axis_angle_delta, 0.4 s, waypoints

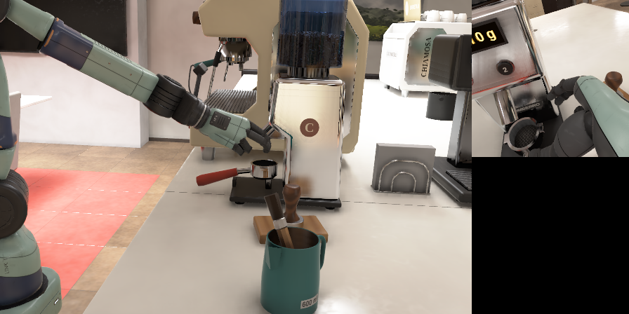R 502 257 152, 39 66 -64, 88 -48 3, 77, tips 15 1 124, 24 92 125, 6 93 125, -10 40 65, -22 39 58. Camera 544 -817 409, -6 96 -26, 100 8 3

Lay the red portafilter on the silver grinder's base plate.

position: -1.7 -2.8 3.6; rotation: -0.66 0.50 0.56 0.2; gripper: 7.6; thumb: 0.0 0.0 0.0; index: 0.0 0.0 0.0; middle: 0.0 0.0 0.0; ring: 0.0 0.0 0.0; little: 0.0 0.0 0.2
